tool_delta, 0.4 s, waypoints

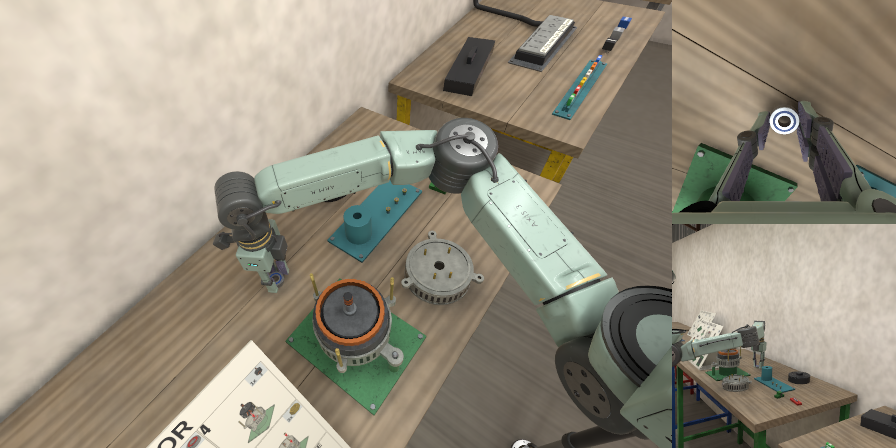R -195 666 379, 0 100 0, 15 0 99, 32. Base. Camera 700, -8 79 60, 100 10 0

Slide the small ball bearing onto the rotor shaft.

R457476360501500448468 B500500500
